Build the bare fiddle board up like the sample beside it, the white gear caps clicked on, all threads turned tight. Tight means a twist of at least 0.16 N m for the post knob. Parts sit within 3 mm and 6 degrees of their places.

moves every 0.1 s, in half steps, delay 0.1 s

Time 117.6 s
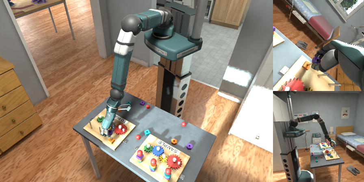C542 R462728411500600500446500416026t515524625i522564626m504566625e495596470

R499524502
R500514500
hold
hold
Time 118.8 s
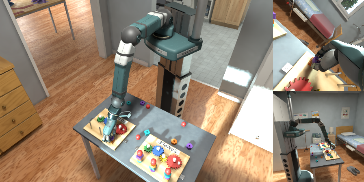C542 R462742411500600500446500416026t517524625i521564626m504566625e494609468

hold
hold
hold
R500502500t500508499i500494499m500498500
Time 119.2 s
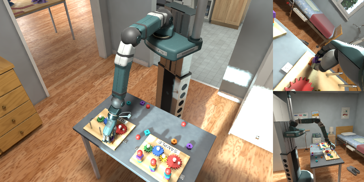C542 R462743411500600500446500416026t516524624i521564626m504566625e494610468

Rt501500500i500501500m500499500
Rt500498500i500502500m500502500
R499498502t500496500i500504500m500504500
R499486502t500491500i500514499m500511500
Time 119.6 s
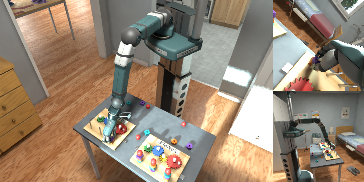C542 R462743411500600500446500416030t516522625i521566626m504567625e494610468

R500466500t500486500i500518499m500515500
R500442500t500492500i500513499
R500426504m500506500
R502430516
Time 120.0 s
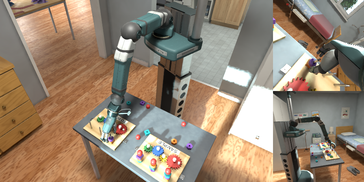C542 R462734411500600500446500416056t516511625i521583625m504582625e494604468

R503446532502500501500i500499500
R503466554501500503500
R504482571503502503500
R505500589504502506500
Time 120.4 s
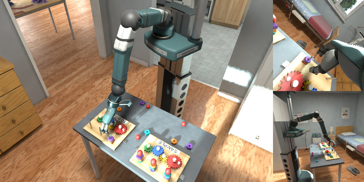C542 R462724419498600500445499416056t516511625i521582625m504582625e494591472

R506512601504500506500
R506520607505500509500
R505524609505500509500
R506528612507500509500
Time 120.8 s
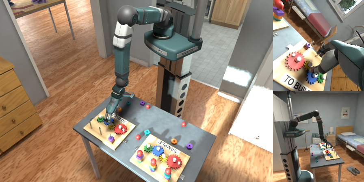C542 R463727440493600503445498416056t516511625i521582625m504582625e490588476

R507528610507500509500
R507528610507502509500
R506530612509504510500
R505530613509506508500
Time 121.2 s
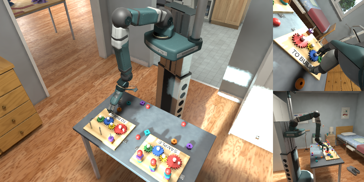C542 R465732463486599507444498417056t516511625i521582625m504582625e483592481

R504528611509508508500
R504528611508510508500
R506528612508512508500
R506526607508516508500
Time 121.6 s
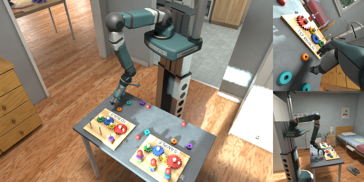C542 R465738486480597514440499420056t516511625i521582625m504582625e473600489

R503524597507518505500
R503518573506514502500
R501512548504510502500
R500504526
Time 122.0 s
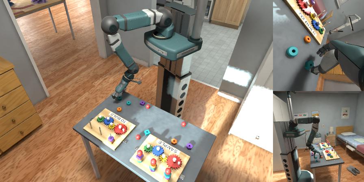C542 R467743504479596519432500427056t516511625i521582625m504582625e464609501

hold
hold
R498500499500500500500
R498502499t499504500i500495500m500495500
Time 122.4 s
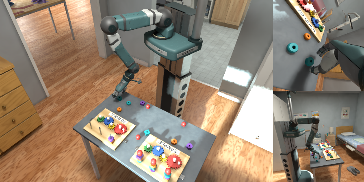C542 R466743506479596520430500428056t516511625i521582625m504582625e463610504

R500514500
R500526500t500504500i500495500m500495500
R500532500t500504500i500495500m500495500
R500532500t500504500i500495500m500495500
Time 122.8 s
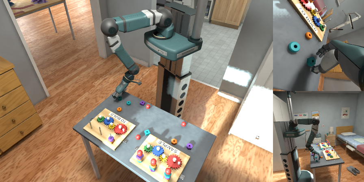C542 R466747506479596520430500428047t515515625i521577625m504577626e463613504

R500524500t500504500i500495500m500495500
R500516500t500505500i500495500m500494500
Rt500505500i500495500m500495500
Rt500505500i500495500m500494500
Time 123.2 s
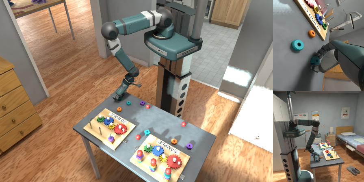C542 R466751506479596520430500428036t515520625i521571625m504570626e463618504

Rt500505500i500495500m500494500
Rt500506500i500495500m500494500
Rt500504499i500499499m500499499
Rt500509498i500496499m500498499
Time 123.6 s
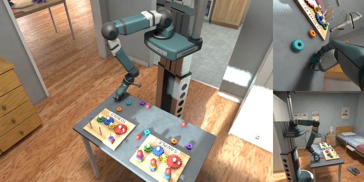C542 R466751506479596520430500428028t515522625i521566626m504566626e463619504

Rt501514496i500493498m501497498
R500498500t501515496i500492498m501495498
R501486498i500490498m500494498
R501474494500498500500m500493498
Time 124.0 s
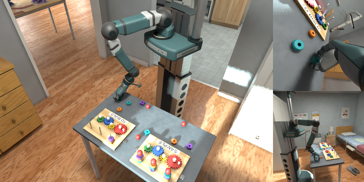C542 R466751506479596520430500428027t516525624i521567625m504567626e463618504

R499462478500494500500
R499458458500488500500
R495460430500480500500
R495466406500474500500
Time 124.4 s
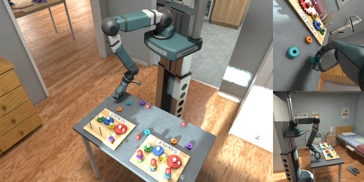C542 R466743500478596519435500424027t515524624i521566626m504566626e465611500

R494472393500472500500
R496474389500474500500
R496474389500476500500
R496474389500478500500
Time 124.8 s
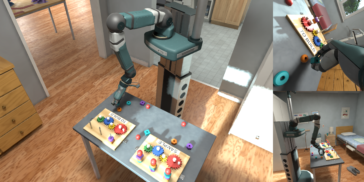C542 R465737478475596514451500413027t515524624i521566626m504566626e474600488

R498476390500480500500
R498476390498480499500
R498474390498482499500
R496474389500484500500
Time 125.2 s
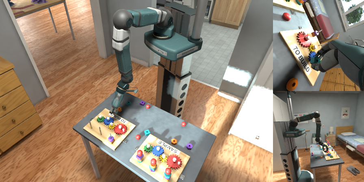C542 R464732455473596511465500406027t515524624i521566626m504566626e484593479

R496474389500484500500
R498474390498486499500
R498474390498488499500
R497476392500488500500
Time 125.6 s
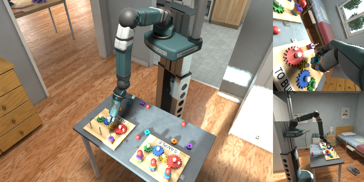C542 R463727432472596508475500403027t515524624i521566626m504566626e492590474

R497482403499488502500
R499492421497492501500
R501504448498496499500
R499512471500498500500
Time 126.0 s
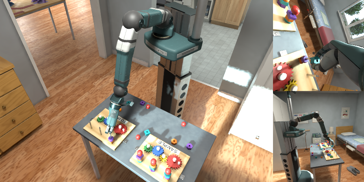C542 R462724413472596505482500402027t515524624i521566626m504566626e497591470

R500512489
hold
hold
R502500501
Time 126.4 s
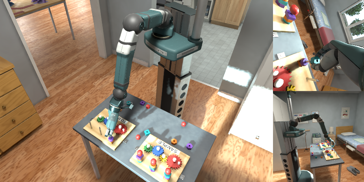C542 R462726411472596505482500402027t515524624i521566626m504566626e497594469

hold
R500504500
R500508500
R500516500
R500522500
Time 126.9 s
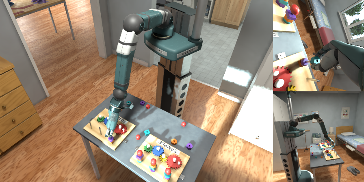C542 R462727411472596505482500402027t515524624i521566626m504566626e497595469

R500524500
R500524500
R500514500
hold
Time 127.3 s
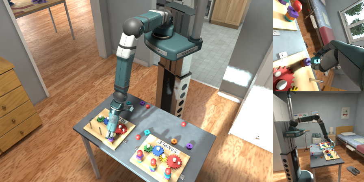C542 R462731411472596505482500402027t515524624i521566626m504566626e497599468

hold
R504516502500488511500
R504530502503478519500
R504532502503484514500
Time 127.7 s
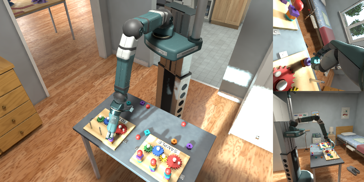C542 R462733411469595504485500401027t515524624i521566626m504566626e497601467

R502522501
hold
hold
hold
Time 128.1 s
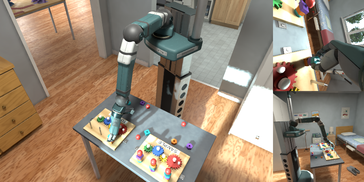C542 R462738411463593503492500400027t515524624i521566626m504566626e497606467

R500502500t501507499i500495499m500497499
Rt501500500i500500501m500499500
R499502502t500498500i500502500m500502500
R499500502t500496500i500504500m500504500
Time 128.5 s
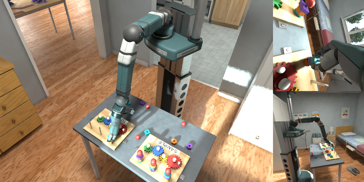C542 R462738411463593503492500400029t516523624i521567626m504566626e497606467

R500486500t500490500i500513499m500512500
R503470499t500487500i500517499m500516499
R513460499500498500500t500492500i500512499m500512499
R527458499499498497500i500505500
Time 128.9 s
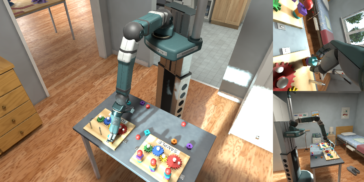C542 R463734411463593503493500400053t515512625i521581626m504580626e497603467

R551466498498498495500m500501500
R573480497497498492500i500499500
R590496493496496489500
R599506493495498487500
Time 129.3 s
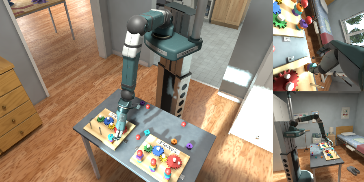C542 R475728410467594500494498400057t515511624i521582625m504583625e502595466

R605514494494500484500
R608516492495502482500
R608516492495502481500
R608516492495502481500
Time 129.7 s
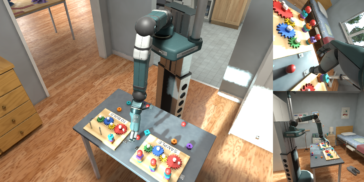C542 R497731409478597496494495400056t515511624i521582625m504583625e512595462

R608516492496504479500
R608516492497504477500
R608516492499504478500
R608516492499504478500
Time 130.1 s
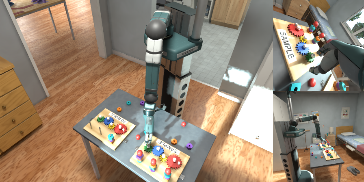C542 R519735408493600495490494401056t515511624i521582625m504583625e524597458

R608516492498504480500
R608516492498502480500
R608516492500502480500
R608516492502500481500
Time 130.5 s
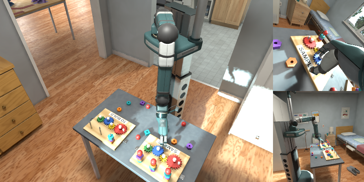C542 R542738406507600494487495401056t515511624i521582625m504583625e536600456

R610514493502498481500
R608514492503498484500
R604514493502496486500
R594514495502494490500
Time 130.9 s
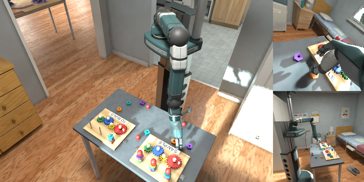C542 R564741405520598496488499401056t515511624i521582625m504583625e550604456

R571510496501496492500
R545506496500496496500
R522502501501498498500
R508500501
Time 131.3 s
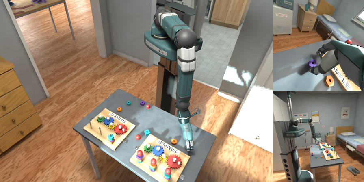C542 R577743404524597498491500400056t515511624i521582625m504583625e558608457

hold
hold
R500514500t500505500i500495500m500495500
R498526499
R498532499t500505500i500495500m500495500
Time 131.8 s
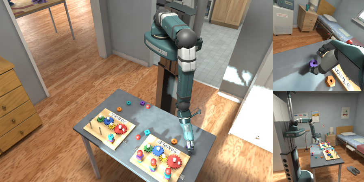C542 R578744404524597498491500400055t515512624i521581625m504582625e559609457

R500530500t500504500i500495500m500495500
R500524500t500504500i500495500m500495500
R500516500t500504500i500495500m500495500
Rt499504500i500495500m500495500
